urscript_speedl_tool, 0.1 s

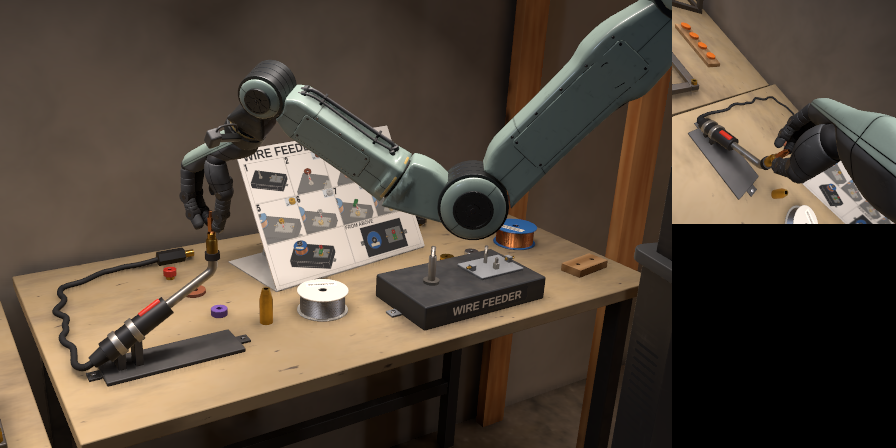R -199 435 1184, 1 100 1, -74 0 67, 17, tips 20 38 149, 31 74 150, 9 74 150, -13 48 79. Base. Camera 675, 1 35 94, 100 -2 0

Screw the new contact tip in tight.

speedl(in_tool([0.001, 0.000, 0.003, -0.08, 0.01, -1.42]), a=5)
rq_move(217)
set_thumb([0.000, 0.000, 0.000])
set_index([0.000, 0.000, 0.000])
set_middle([0.000, 0.000, 0.000])
set_ring([0.000, 0.000, 0.000])
set_base([0.000, 0.000, 0.00])
